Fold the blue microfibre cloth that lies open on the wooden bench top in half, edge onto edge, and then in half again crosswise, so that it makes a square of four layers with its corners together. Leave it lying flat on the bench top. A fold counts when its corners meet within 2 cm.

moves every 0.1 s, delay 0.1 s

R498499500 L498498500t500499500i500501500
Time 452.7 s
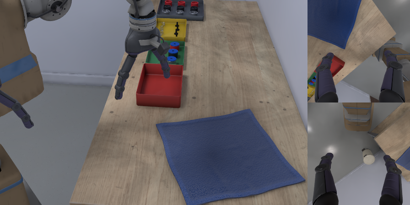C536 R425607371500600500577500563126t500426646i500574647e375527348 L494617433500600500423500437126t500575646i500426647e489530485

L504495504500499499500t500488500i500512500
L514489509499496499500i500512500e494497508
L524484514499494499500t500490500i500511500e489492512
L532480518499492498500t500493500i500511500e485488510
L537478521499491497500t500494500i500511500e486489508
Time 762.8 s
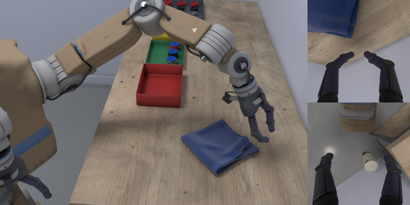C536 R425660372500600500577500563126t500426646i500574647e380586342 L578658435549587488558479579023t500521646i500482646e496588472

L508499499503519497500t500485495i500517493
L508500498503519497500t500504502i500490504
L507501498503518497500
L507502498503518497500
L507503498503518497500
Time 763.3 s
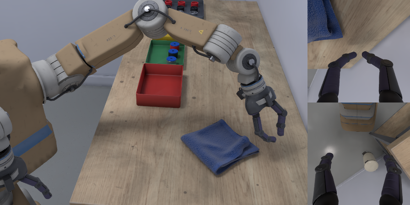C536 R425660372500600500577500563126t500426646i500574647e380586342 L583659433546585476580471553016t500517645i500485646e498590473

L507504498503518497500
L506506498503519497500
L506506498504518498500
L506506497504518498500
L504505497503516497500
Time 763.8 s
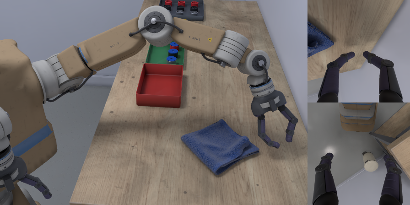C536 R425660372500600500577500563126t500426646i500574647e380586342 L588663432540586467591465521020t500519646i500482647e501595469

L503504498501512498500
L500501499500506499500
L498499500500502499500
hold
hold
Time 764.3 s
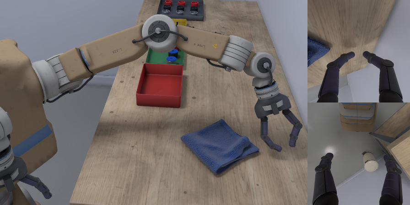C536 R425660371500600500577500563126t500426646i500574647e380586342 L589665431537586464593463506020t500519646i500482647e503599467

L494497499500495503500t500496500i500505500
L488495498500491507500
L484493497500488509500t500496500i500505500
L481493497500486511500t500496500i500505500
L479494497501485511500t500496500i500505500
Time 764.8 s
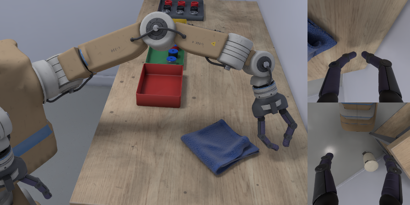C536 R425660371500600500577500563126t500426646i500574647e380586342 L585664430533589468594472519011t500514646i500487647e502597465

L478496497501485512500t500496501i500505500
L478497497500486512500t500496501i500505500
L477499498500485512500t500495500i500505500
L476500499501485512500t500498499i500502499
L476500501501486511500t500491496i500513494
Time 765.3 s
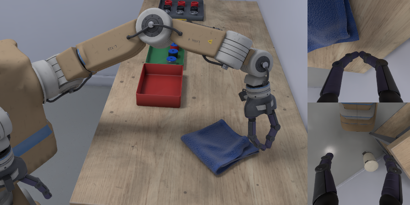C536 R425660371500600500577500563126t500426646i500574647e380586342 L574663429520595476589492545000t500508646i500494647e500593461

L479501504500491507500t500480489i500528483
L484502507500496503500t500477487i500532479
L490501507t500484492i500523487
Lt500492496i500513493
Lt500499499i500503498
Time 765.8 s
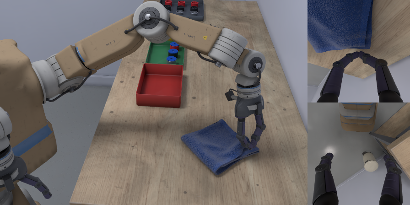C536 R425660372500600500577500563126t500426646i500574647e380586342 L566665431515597478583500555000t500506645i500495646e499590464

Lt500500499i500502499
hold
L497498503
L496498506
L496498507
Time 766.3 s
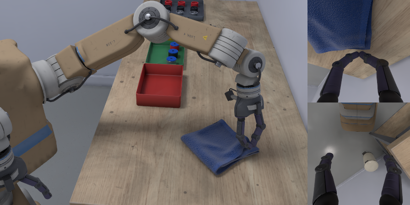C536 R425660371500600500577500563126t500426646i500574647e380586342 L566665431514597479583500555000t500508645i500494646e499590464

L496498506
L495499506
L495499507
L495498507
L495498506t500486493i500519489
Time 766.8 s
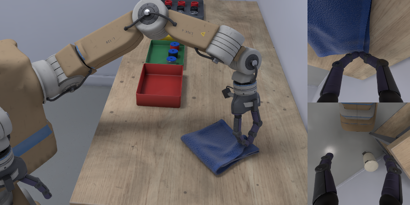C536 R425660371500600500577500563126t500426646i500574647e380586342 L565665435514597478583500555000t500508645i500494646e498589468

L495498506t500476485i500534476
L495499506t500471480i500540467
L495499506t500472481i500540468
L495499505500500501500t500472482
hold
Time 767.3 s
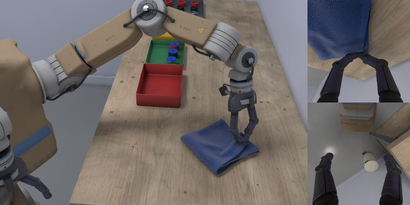C536 R425660371500600500577500563126t500426646i500574647e380586342 L563665438514597478583500555000t500505644i500496645e497589472

Lt500472482i500541468
hold
hold
L499499499
L500500498500500499500
L500500497
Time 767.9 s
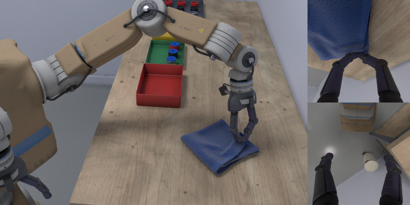C536 R425660372500600500577500563126t500426646i500574647e380586342 L563665438514597478584500555000t500505644i500495645e497589472

L500500497
L500500496
L500500496
L500500496
L501500497
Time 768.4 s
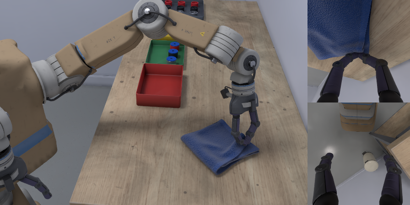C536 R425660371500600500577500563126t500426646i500574647e380586342 L564666436514597479584500555000t500505644i500495645e498590470

L501499497
L500499497
hold
hold
hold
L499496499
